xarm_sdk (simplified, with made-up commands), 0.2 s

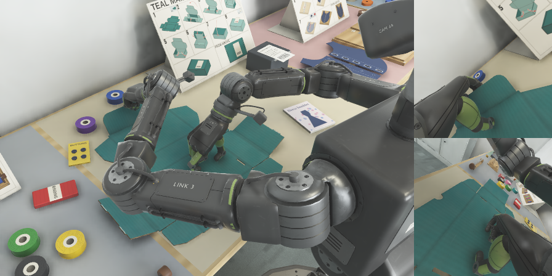R 379 152 -1, 0 0 -100, -12 99 0, 30, tips 16 16 107, 16 78 108, 6 43 75, -10 40 67, -22 39 60. L 655 202 27, 22 3 -98, -97 -13 -22, 62, tips 15 -9 124, 24 -88 125, 6 -84 125, -10 -40 66, -21 -39 59. Base. Camera -172 540 669, 63 -44 -65, -56 -83 2
right.set_servo_cartesian([379.4, 151.7, -0.6, 179.9, 0.2, -173.0])
right.set_gripper_position(266)
right.move_thumb(16.2, 15.8, 106.9)
right.move_index(15.9, 78.1, 107.6)
right.move_middle(5.9, 43.5, 74.6)
right.move_ring(-9.9, 40.1, 66.5)
right.move_little(-21.5, 39.0, 60.1)
left.set_servo_cartesian([655.3, 201.6, 26.8, -167.4, -0.1, -82.3])
left.set_gripper_position(545)
left.move_thumb(15.1, -9.4, 124.5)
left.move_index(24.1, -87.7, 125.2)
left.move_middle(6.2, -84.3, 124.9)
left.move_ring(-9.8, -40.4, 65.8)
left.move_little(-21.5, -39.2, 59.4)
base.move(0.0, 0.0, 0.0)

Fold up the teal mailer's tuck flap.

right.set_servo_cartesian([382.7, 149.0, -18.3, 180.1, -0.2, -173.0])
right.set_gripper_position(269)
right.move_thumb(12.2, 15.8, 107.9)
right.move_index(14.8, 78.2, 109.6)
right.move_middle(6.0, 43.5, 74.8)
right.move_ring(-10.0, 39.6, 66.1)
right.move_little(-21.2, 39.7, 59.6)
left.set_servo_cartesian([643.0, 199.4, 29.0, -160.6, -0.1, -82.5])
left.set_gripper_position(530)
left.move_index(23.1, -82.6, 125.2)
left.move_middle(6.2, -84.1, 125.0)
left.move_ring(-9.8, -40.6, 65.8)
left.move_little(-20.9, -38.8, 59.8)
base.move(-0.2, 0.0, 0.0)
